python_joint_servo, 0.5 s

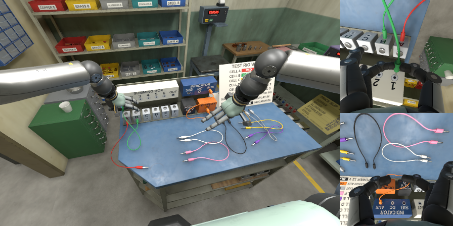R joints 116 68 -114 120 -76 1 41, 491 -339 1037, 20 4 -98, -19 98 0, 21, tips 0 -20 129, 23 101 130, 0 19 130, -23 98 133. L joints 102 25 -116 79 -55 3 58, 702 137 988, 33 -13 -94, -1 99 -14, 7, tips 0 15 128, 23 -77 145, 0 -10 131, -23 -78 145. Torso joints 788. Base. Camera 135 -16 1515, 68 -13 -73, -19 -98 0
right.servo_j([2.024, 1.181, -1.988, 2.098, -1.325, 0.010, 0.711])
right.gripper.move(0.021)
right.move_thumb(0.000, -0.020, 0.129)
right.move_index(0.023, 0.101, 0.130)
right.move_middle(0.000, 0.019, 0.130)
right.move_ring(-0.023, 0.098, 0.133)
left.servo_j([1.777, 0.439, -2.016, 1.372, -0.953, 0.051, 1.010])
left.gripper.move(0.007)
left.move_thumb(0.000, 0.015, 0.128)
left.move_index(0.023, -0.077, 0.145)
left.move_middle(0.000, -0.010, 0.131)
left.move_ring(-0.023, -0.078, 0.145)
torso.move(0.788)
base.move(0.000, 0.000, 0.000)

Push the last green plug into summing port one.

right.servo_j([2.024, 1.181, -1.988, 2.099, -1.326, 0.009, 0.713])
right.move_index(0.023, 0.102, 0.129)
right.move_middle(0.000, 0.018, 0.130)
right.move_ring(-0.023, 0.103, 0.129)
left.servo_j([1.761, 0.349, -2.026, 1.192, -0.988, 0.158, 0.953])
left.gripper.move(0.000)
left.move_thumb(0.000, 0.008, 0.123)
left.move_index(0.023, -0.078, 0.145)
left.move_middle(0.000, 0.000, 0.126)
left.move_ring(-0.023, -0.079, 0.144)
